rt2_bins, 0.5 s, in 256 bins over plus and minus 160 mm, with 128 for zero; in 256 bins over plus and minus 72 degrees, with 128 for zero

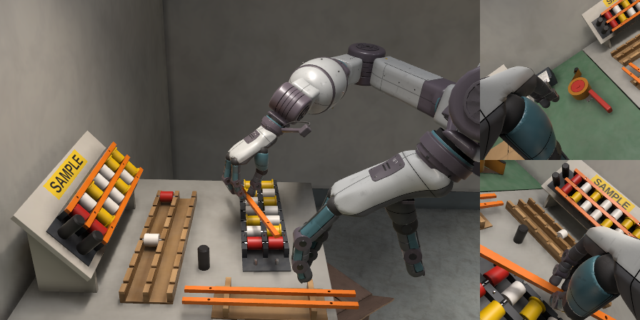R 686 -193 116, 3 3 -100, 94 35 4, 7, tips 22 44 153, 34 71 154, 9 71 154. L 520 398 335, 0 0 -100, -100 0 0, 119, tips 22 14 152, 30 -130 154, 6 -130 154. Base. Camera 654 929 726, 4 -91 -42, -100 -4 0

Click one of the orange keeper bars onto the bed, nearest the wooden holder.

0 134 82 97 128 128 101 255 128 128 128 128 128 128 128 128 128 128 128 128 128 128 128 0 128 128 128 128 128 128 128 128 128 128 128 128
